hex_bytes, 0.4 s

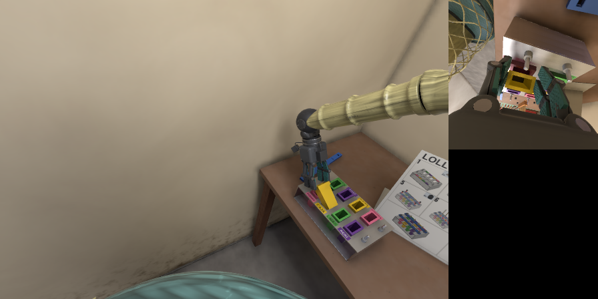R 347 652 487, 23 85 -47, 90 0 44, 54. Base. Camera 779, 0 71 71, 100 0 0

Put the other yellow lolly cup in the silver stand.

7567FD763809A5E7FE985800800800
